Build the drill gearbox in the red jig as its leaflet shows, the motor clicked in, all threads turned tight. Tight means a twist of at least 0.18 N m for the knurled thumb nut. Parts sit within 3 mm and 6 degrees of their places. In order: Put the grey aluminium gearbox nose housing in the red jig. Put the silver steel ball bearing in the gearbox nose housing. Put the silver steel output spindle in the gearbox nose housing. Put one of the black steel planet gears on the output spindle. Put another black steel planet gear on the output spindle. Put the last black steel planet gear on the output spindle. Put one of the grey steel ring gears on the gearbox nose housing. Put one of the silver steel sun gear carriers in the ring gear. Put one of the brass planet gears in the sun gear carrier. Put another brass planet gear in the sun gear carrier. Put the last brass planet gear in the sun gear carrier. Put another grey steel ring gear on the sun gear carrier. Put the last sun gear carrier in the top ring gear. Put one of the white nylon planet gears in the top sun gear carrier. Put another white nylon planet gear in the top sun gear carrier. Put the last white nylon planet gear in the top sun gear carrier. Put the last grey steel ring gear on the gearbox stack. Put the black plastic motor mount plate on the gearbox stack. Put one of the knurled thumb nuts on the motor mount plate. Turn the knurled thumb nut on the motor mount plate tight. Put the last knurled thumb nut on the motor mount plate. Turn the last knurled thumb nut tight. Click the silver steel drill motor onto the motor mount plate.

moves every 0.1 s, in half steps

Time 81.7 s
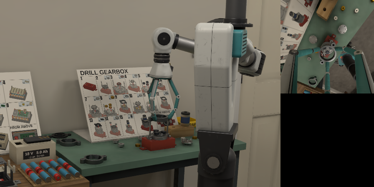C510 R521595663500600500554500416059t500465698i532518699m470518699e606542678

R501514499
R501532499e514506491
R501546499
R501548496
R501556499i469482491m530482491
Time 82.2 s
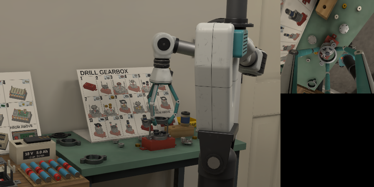C510 R521601663500600500554500416059t500464699i532519699m471518698e607542677

R501550499
R501524499
hold
hold
Rt500524494i470479490m530482490
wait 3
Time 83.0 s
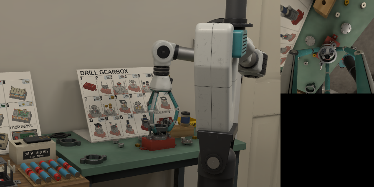C510 R521607663500600500554500416059t500464698i531520699m471518699e608543676

hold
hold
Rm531483490
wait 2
R499506499
R500512500
R500512500
R500504500
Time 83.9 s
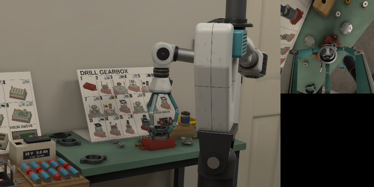C510 R521608663500600500554500416059t500465698i532520699m471519699e608543676

R500496500
R500490500
R500490497
R501492493
R501496493
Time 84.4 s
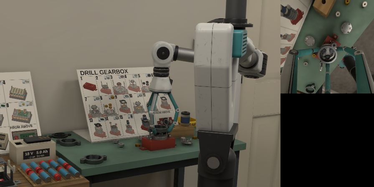C510 R521608663500600500554500416059t500465698i532519699m471519699e608543676

R501500496
R501504496
R501506496
R501504496
hold
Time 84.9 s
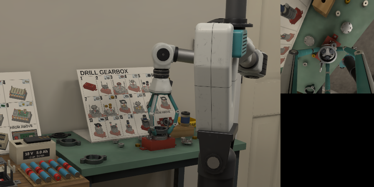C510 R521609663500600500554500416059t500464698i532519699m471518699e608544676

hold
Rt500523495i470478490
hold
hold
R500508500
R500516500
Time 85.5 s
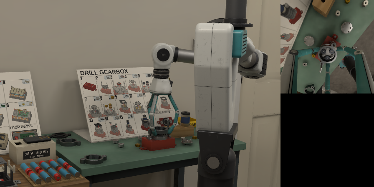C510 R521610663500600500554500416059t500464698i533519699m472518699e608544676

R500516500
hold
hold
hold
Rt500512498i484490496m515491496
Rt500499500i500500501m500500501
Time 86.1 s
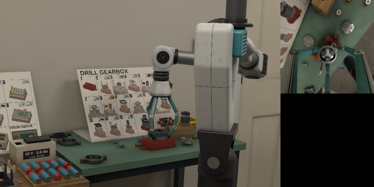C510 R521611663500600500554500416059t500464698i533519699m472519699e609544676

Ri501500500m499500500
Rt500498500i501500500m499501500
R501500499t500498500i501500499m499500499
Rt500497500i502501500m499501500
Rt500497500i503502500m497501500
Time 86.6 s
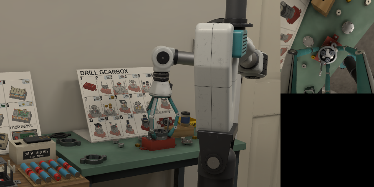C510 R521612663500600500554500416066t500460698i536520699m468521699e609544676

Ri502501500m497501500
Rm497501500
Rm497501500
R500496497t500499501
R500494497m498500501
R500478497t500499501
R500450497
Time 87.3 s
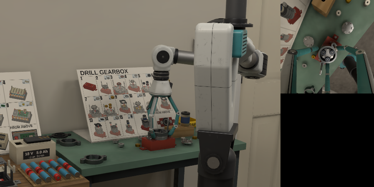C510 R521610663500600500554500416073t500458700i537521699m463522700e609544676

R496418502500502500500
R492390509500506500500
R480388525500516500500e473464524
R465412544500528500500
R453458560500538500500
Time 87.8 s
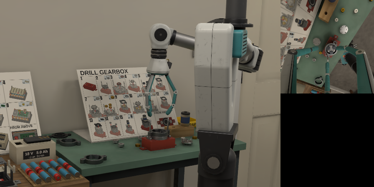C510 R517591669500600500544500410073t500457700i537521699m463522700e604538680

R446510570500542500500
R452556564500540500500
R462590552501532499500
R477598533503522500500
R489586517
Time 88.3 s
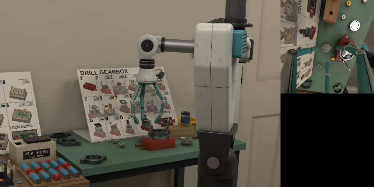C510 R508605681501600500521500402073t500457700i537521699m463522700e597531684

R496560504
R501536499
R500518497
R500506497
hold
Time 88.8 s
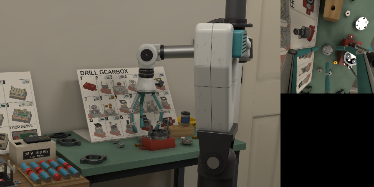C510 R508612681500600500520500402073t500457700i537521699m463522700e596530684

hold
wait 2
R503516497499498501500t500505500i496498501m504497500
R503534497499494501500
R503542497t500505500m504497500
R501538499t500502500i498499500
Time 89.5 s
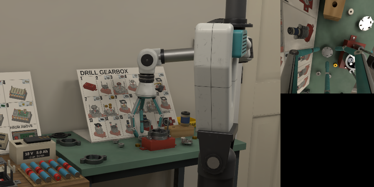C510 R508617681500600500523500403063t500463700i533519700m467519700e596531684

R501526499t500506499i492496498m508496498
R501516499t500502500i498499500m502499500e496492502
Rt500504499i495497499m505497499e499490501
R500502497t500498501i502501501m498501501
Rm498501500
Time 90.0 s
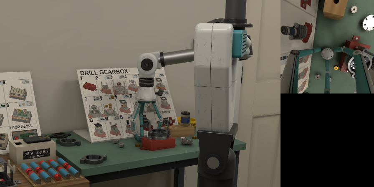C510 R508621681500600500523500403054t500466700i529517699m472517699e595529685

Rt500498500
hold
hold
Rt500505500i495497500m504498500
Rt500504500
Rt500504500m504498500
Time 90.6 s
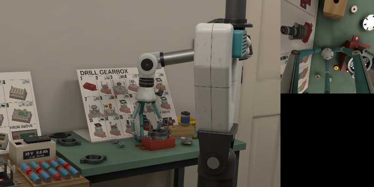C510 R508621681500600500523500403049t500469699i526515700m473516699e595529685

Rt500504500i496498500m504498500
Rt500504500m504497500
Rt500501500i497498499m502499500
Rt500504499i492495498m507496498
Rt500507498i489493497m510494497
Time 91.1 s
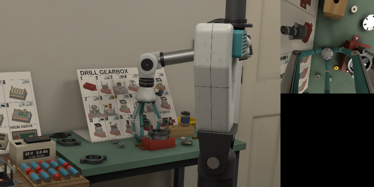C510 R508621681500600500523500403042t500472699i523513699m476514699e595529685

Ri490495497
hold
R501480496
R503452494500504500500
R505424488500512500500
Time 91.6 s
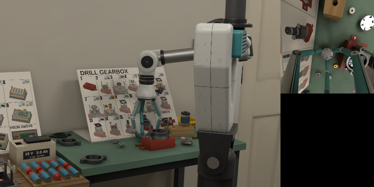C510 R508616681499600500522500402041t500473699i522513699m476514699e596529684

R510404477500522500500
R514404467500534500500
R518416460500540500500
R520434458499544499500
R520446458499546499500
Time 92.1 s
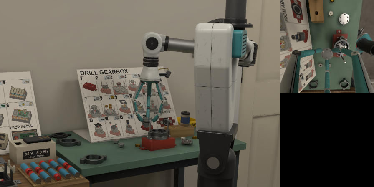C510 R511599674499600500495500400041t500473699i522513699m476514699e600534682

R520452458499546499500
R518456457500546500500
R518456457500546500500
R517460458501544499500
R517470464499538499500
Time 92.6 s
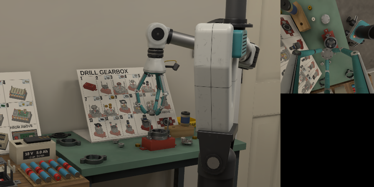C510 R515590666499600500462500407041t500473699i522513699m476514699e601536682

R512484473499530499500
R509496481500518500500
R504504490500510500500
R503508494
hold
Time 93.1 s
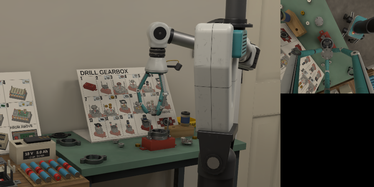C510 R516590663499600500452499412041t500473699i522513699m476514699e601537681

hold
R500498497
hold
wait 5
R511514497
R523532496
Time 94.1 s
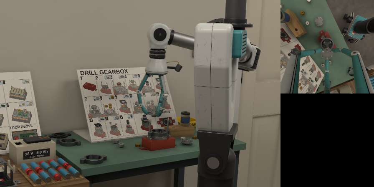C510 R517592663499600500452499412041t500473699i522513699m476514699e602537681

R530552495500502500500
R528560496e543538469
R521556498e536528473
R513544498
R506528497
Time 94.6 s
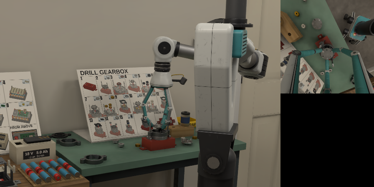C510 R522604663499600499451499413041t500473699i522513699m476514699e608544676

R503516497
R500508497
hold
hold
hold
R500500497t500505499i494496499m508496498
